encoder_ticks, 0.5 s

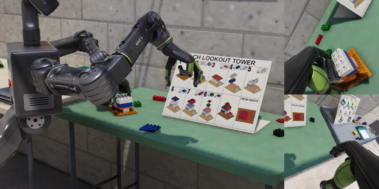R joints 103 75 -69 109 73 -98 50, 449 -408 248, 1 0 -100, 92 -39 1, 73, tips 15 3 125, 23 91 125, 6 91 125, -10 41 66, -22 39 59. L joints 97 36 -100 131 56 -100 100, 405 137 59, -2 20 -98, -99 -16 -1, 55, tips 15 1 124, 15 -95 126, 6 -44 77, -10 -39 63, -21 -40 58. Torso joints 287. Base. Camera -160 -1637 564, 34 90 -25, 93 -36 -1
3215,2906,1261,3290,2877,937,2622,73,15,3,125,23,91,125,6,91,125,-10,41,66,-22,39,59,3156,2454,906,3540,2690,905,3182,55,15,1,124,15,-95,126,6,-44,77,-10,-39,63,-21,-40,58,287,0,0,2048

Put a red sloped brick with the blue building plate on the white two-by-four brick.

3216,2905,1261,3290,2877,935,2623,74,15,3,125,23,91,125,6,91,125,-10,41,65,-22,40,59,3235,2545,1002,3448,2806,997,2904,56,15,1,124,15,-95,126,6,-43,74,-10,-40,66,-21,-39,59,287,0,0,2048
